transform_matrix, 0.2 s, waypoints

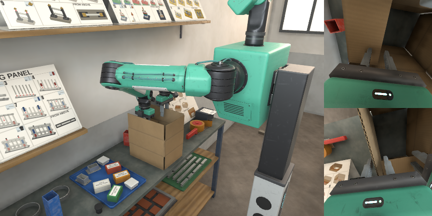R 530 -25 1050, 0 0 -100, -2 100 0, 32. L 569 105 999, 0 1 -100, -100 -2 0, 35. Base. Camera -259 976 1619, 58 -72 -39, -78 -63 1
right matrix: -1.000 -0.017 -0.002 0.530 -0.017 1.000 0.003 -0.025 0.002 0.003 -1.000 1.050; gripper: 0.032
left matrix: 0.018 -1.000 0.002 0.569 -1.000 -0.018 0.005 0.105 -0.005 -0.002 -1.000 0.999; gripper: 0.035
base: 0.000 0.000 0.000

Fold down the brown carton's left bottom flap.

right matrix: -1.000 -0.015 -0.001 0.530 -0.015 1.000 0.004 -0.025 0.001 0.004 -1.000 1.071
left matrix: 0.017 -1.000 -0.001 0.569 -1.000 -0.017 0.009 0.106 -0.009 0.000 -1.000 0.997
